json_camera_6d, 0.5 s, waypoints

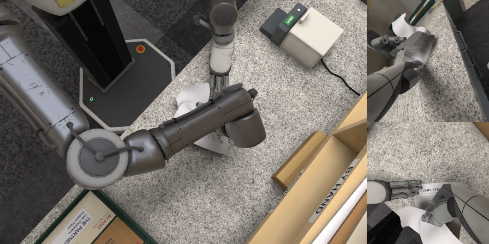R 55 -43 901, -71 -44 56, 41 39 82, 0, tips 17 43 135, 19 56 136, 7 49 68, -12 47 60. L 129 -171 1017, 27 15 95, 19 -98 10, 39, tips 30 -105 101, 29 -155 104, 5 -165 109, -19 -157 105. Camera 953, -1 -23 -97
{"right": {"position": [0.055, -0.043, 0.901], "rotation": [0.579, -0.809, 0.102, 0.407, 0.395, 0.824], "gripper": 0.000, "thumb": [0.017, 0.043, 0.135], "index": [0.019, 0.056, 0.136], "middle": [0.007, 0.049, 0.068], "ring": [-0.012, 0.047, 0.060]}, "left": {"position": [0.129, -0.171, 1.017], "rotation": [-0.944, -0.151, 0.294, 0.187, -0.977, 0.100], "gripper": 0.039, "thumb": [0.030, -0.105, 0.101], "index": [0.029, -0.155, 0.104], "middle": [0.005, -0.165, 0.109], "ring": [-0.019, -0.157, 0.105]}}

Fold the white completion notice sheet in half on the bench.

{"right": {"position": [0.071, -0.038, 0.906], "rotation": [0.561, -0.825, 0.075, 0.408, 0.354, 0.842], "gripper": 0.001, "thumb": [0.018, 0.058, 0.130], "index": [0.020, 0.043, 0.131], "middle": [0.007, 0.048, 0.068], "ring": [-0.012, 0.047, 0.060]}, "left": {"position": [0.129, -0.171, 1.018], "rotation": [-0.943, -0.155, 0.295, 0.188, -0.978, 0.088], "gripper": 0.038, "thumb": [0.031, -0.105, 0.101], "index": [0.029, -0.155, 0.105], "middle": [0.007, -0.164, 0.113], "ring": [-0.019, -0.157, 0.105]}}
